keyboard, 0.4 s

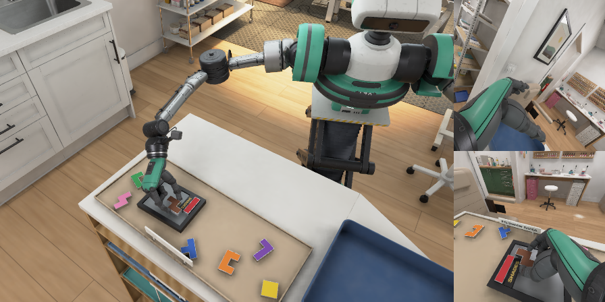R -155 794 566, 49 81 -32, -54 -1 -84, 21, tips 16 21 125, 15 71 126, 6 44 66, -10 41 59, -21 41 54. L 512 407 483, -78 27 -57, -55 14 82, 96, tips 15 12 123, 21 -106 124, 4 -106 125, -13 -107 122, -28 -104 102. Base. Camera 836, 0 71 70, 100 0 0

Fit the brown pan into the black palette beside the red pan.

R> f4 x15
